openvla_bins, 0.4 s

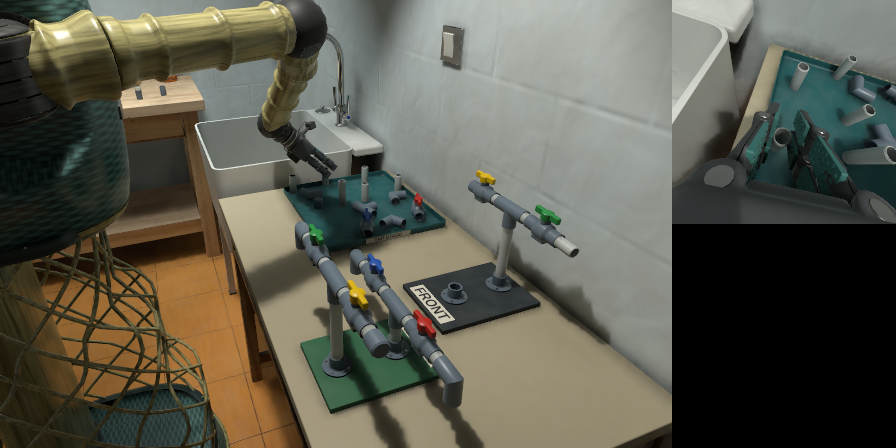R -30 -182 1531, 69 50 53, 32 45 -84, 21. Base. Camera 653, -2 -88 -48

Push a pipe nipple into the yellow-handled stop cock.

152 103 84 92 128 120 0 128 128 128
